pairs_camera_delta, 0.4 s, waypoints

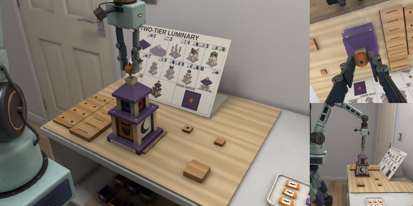R -75 -116 878, 2 85 52, -82 -28 49, 32. Base. Camera 1447, -3 -85 -53

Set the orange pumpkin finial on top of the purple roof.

position x=+1 y=+1 z=+1 rotation rx=+0.2 ry=+0.0 rz=+0.0 grip=-9 | base forward=+0 left=+0 turn_left=+0.0
